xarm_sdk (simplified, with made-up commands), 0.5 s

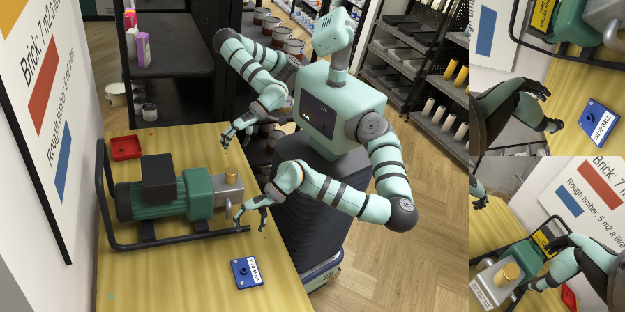R 466 9 281, 25 -1 -97, 97 -5 25, 64, tips 13 1 105, 20 78 105, 6 78 106. L 554 247 173, 24 30 -93, -88 46 -8, 49, tips 12 -8 104, 20 -70 105, 5 -70 105. Base. Camera 982 738 963, -45 -63 -63, -85 53 7
right.set_servo_cartesian([465.6, 9.3, 280.8, 165.5, 0.0, 86.8])
right.set_gripper_position(674)
right.move_thumb(12.5, 1.3, 104.7)
right.move_index(20.2, 77.7, 105.4)
right.move_middle(5.7, 77.9, 105.7)
left.set_servo_cartesian([554.3, 247.2, 173.4, -175.1, 21.7, -115.6])
left.set_gripper_position(520)
left.move_thumb(12.3, -8.5, 104.2)
left.move_index(20.0, -70.4, 105.0)
left.move_middle(5.1, -70.3, 105.1)
base.move(0.0, 0.0, 0.0)

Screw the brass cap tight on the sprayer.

finish()
